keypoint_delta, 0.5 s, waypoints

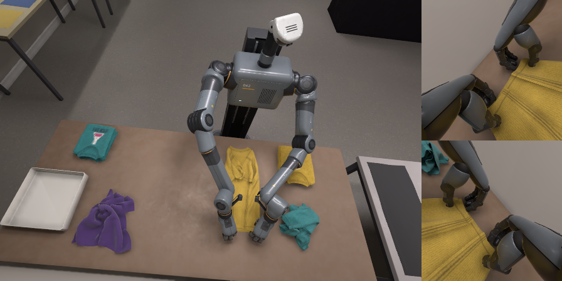R 167 1067 108, -1 100 4, 31 4 -95, 30, tips 17 24 123, 26 69 124, 6 70 125, -15 70 121. L 300 1067 101, 0 100 5, 44 -5 90, 30, tips 16 -23 124, 26 -70 125, 6 -70 125, -15 -70 121. Base. Camera 1085, 6 87 49, 100 -7 0

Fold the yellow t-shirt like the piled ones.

R498503504510502472491500528t503529492i499484496m500490498r500492500 L503503504489502478511499522t502480495i499512497m500507498r501507500 B500500500
